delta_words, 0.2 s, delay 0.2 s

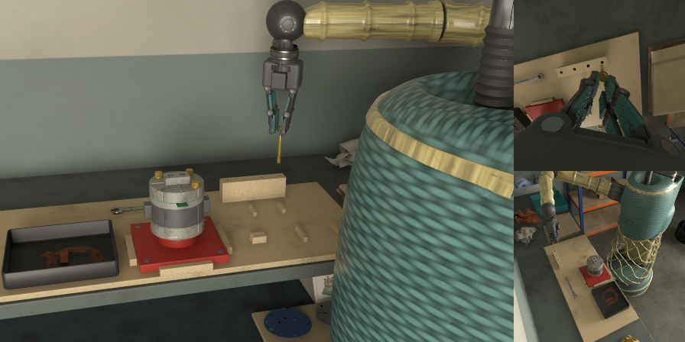R 66 444 1342, -2 100 0, 97 2 -24, 12. Base. Camera 642, 1 38 92, 100 -3 0

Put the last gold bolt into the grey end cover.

R left 34 up 84 near 52 ccw 10 close 12 B500500500
